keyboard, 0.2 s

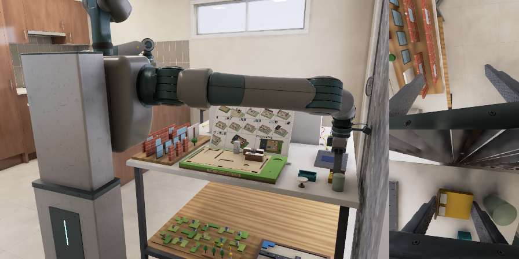R 550 472 1058, 0 100 0, -49 0 -87, 69. L -261 195 1647, 0 100 0, -92 0 39, 128. Base. Camera 478, 0 25 97, 100 2 0

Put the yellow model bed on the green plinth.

R> a4 r23 w3 x10
